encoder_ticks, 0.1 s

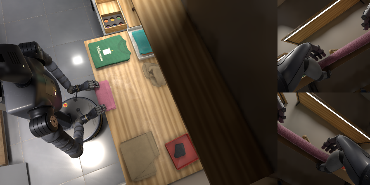R joints 8 31 -92 81 -99 -87 132, 346 -102 764, 89 16 -42, 41 8 91, 48, tips 15 15 124, 21 78 125, 4 79 125, -13 79 121, -28 81 109. L joints -7 27 -68 81 -116 -73 135, 346 88 764, 89 -16 -43, -42 7 -90, 48, tips 15 -15 124, 21 -78 125, 4 -79 125, -13 -79 122, -28 -80 109. Torso joints 756. Base. Camera 431 -467 2136, 17 27 -95, 94 -34 7
2142,2403,999,2968,920,1056,3549,48,15,15,124,21,78,125,4,79,125,-13,79,121,-28,81,109,1968,2357,1278,2965,730,1222,3589,48,15,-15,124,21,-78,125,4,-79,125,-13,-79,122,-28,-80,109,756,0,0,2048

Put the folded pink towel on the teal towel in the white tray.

2140,2404,998,2972,918,1055,3546,42,15,20,124,21,74,125,4,75,125,-13,75,121,-28,77,109,1965,2358,1278,2969,729,1221,3586,42,15,-20,124,21,-74,125,4,-75,125,-13,-75,122,-28,-76,109,756,0,0,2048
